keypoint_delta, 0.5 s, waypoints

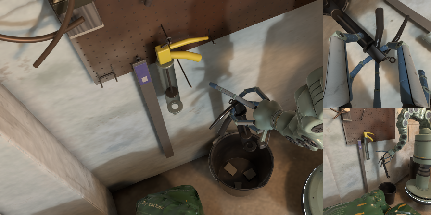R 111 1083 581, -48 61 63, -22 -78 59, 146, tips 0 -73 192, 24 -8 190, 84 116 167, -13 18 188, -19 -6 189. Camera 1821, -12 87 47, 99 14 0

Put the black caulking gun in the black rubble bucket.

R502501503496489508502512491t500500500i482505493m500500500r505495498l510502496
